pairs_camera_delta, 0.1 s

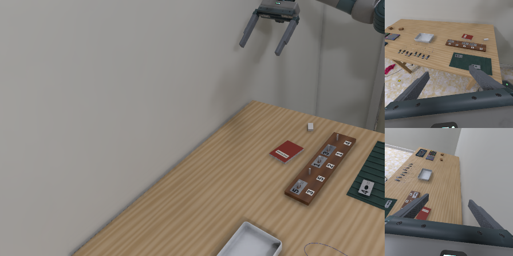R 229 -275 977, -46 89 -2, -73 -36 58, 128. L 696 70 585, -57 47 68, 33 -63 71, 128. Camera 1550, -18 -80 -57

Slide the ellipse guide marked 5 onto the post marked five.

R: position x=+0 y=+0 z=+0 grip=-40 | L: position x=-1 y=+0 z=+0
